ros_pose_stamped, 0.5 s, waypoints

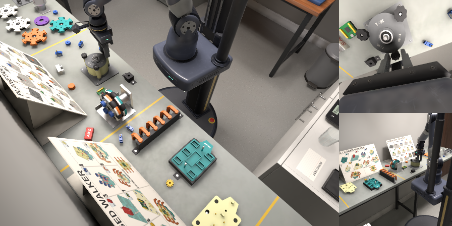R 381 -129 958, 0 0 -100, 2 -100 0, 32. Base. Camera 627 627 1669, -35 -41 -84, -81 58 6
pose: {position: {x: 0.3809, y: -0.1293, z: 0.9577}, orientation: {x: 1.000, y: 0.010, z: -0.001, w: 0.001}}
gripper: {position: 0.0316}
base: {forward: 0.0000, left: 0.0000, turn_left: 0.000}

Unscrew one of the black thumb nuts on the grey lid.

pose: {position: {x: 0.3806, y: -0.1293, z: 0.9577}, orientation: {x: 0.873, y: -0.488, z: -0.001, w: 0.001}}
